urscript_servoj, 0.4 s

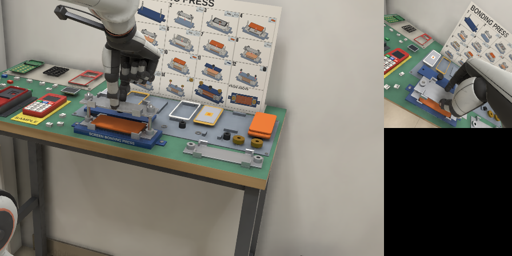R joints 8 -12 118 3 46 -30, 554 -7 95, -1 6 -100, 100 5 -1, 13, tips 21 43 177, 22 89 178, 10 64 89, -14 60 79, -31 59 72. Torso joints 309. Base. Camera -388 -464 523, 87 25 -43, 32 -94 9
servoj([0.1390, -0.2179, 2.0658, 0.0471, 0.7960, -0.5181])
rq_move(231)
set_thumb([0.021, 0.043, 0.177])
set_index([0.022, 0.089, 0.178])
set_middle([0.010, 0.064, 0.089])
set_ring([-0.014, 0.060, 0.079])
set_little([-0.031, 0.059, 0.072])
set_torso([0.309])
set_base([0.000, 0.000, 0.0000])

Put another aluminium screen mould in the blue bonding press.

servoj([0.1388, -0.2038, 2.1148, 0.0887, 0.7234, -0.5252])
rq_move(255)
set_thumb([0.024, 0.073, 0.167])
set_index([0.026, 0.060, 0.168])
set_ring([-0.014, 0.061, 0.079])
set_little([-0.030, 0.059, 0.073])
